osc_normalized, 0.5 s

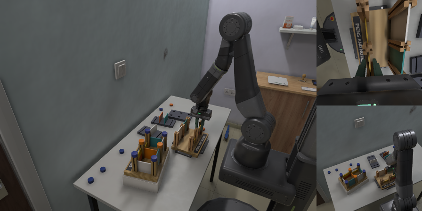R 346 -118 93, 0 0 -100, 100 -2 0, 20. Base. Camera 121 838 747, 41 -78 -47, -89 -46 1

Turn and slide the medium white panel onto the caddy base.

[0.282, 0.094, 0.294, -0.001, -0.002, -0.015, 0.64, 0.000, 0.000, 0.000]
